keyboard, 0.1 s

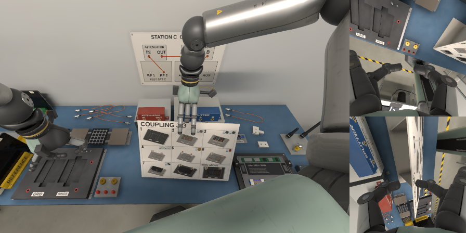R 48 443 360, -2 98 -22, -7 -22 -97, 29, tips 0 -24 129, 23 102 129, 0 23 131, -23 102 129. L -342 442 196, 0 100 0, 96 0 29, 22, tips 0 21 129, 23 -103 129, 0 -19 131, -23 -103 129. Base. Head -17 51. Camera 726, 0 78 63, 100 0 0

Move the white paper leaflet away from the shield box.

R> f11 s5 x10 thumb 0 5 -2 index 0 -1 1 middle 0 -9 -4 ring 0 -1 1
